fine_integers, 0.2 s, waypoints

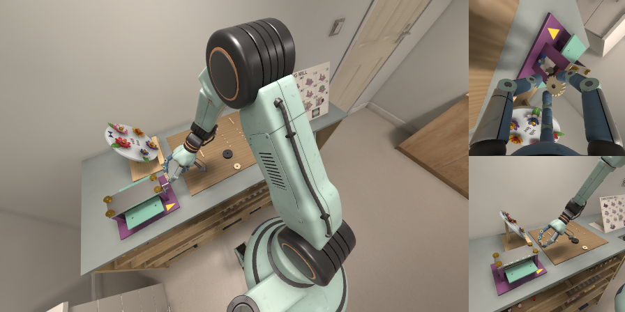R 422 260 115, -6 71 -70, -8 70 71, 31, tips 0 -17 147, 23 13 148, -23 14 148. Base. Camera 33 176 691, 50 -27 -82, -47 -88 0
42195,26028,11460,1516,-28699,-12066,3061,0,-1724,14656,2307,1276,14828,-2258,1351,14844,0,0,0

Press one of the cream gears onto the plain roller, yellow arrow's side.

42197,26027,8359,1155,-28671,-12027,2689,0,-1784,14670,2161,1226,14718,-1971,1244,14755,-3,-38,0
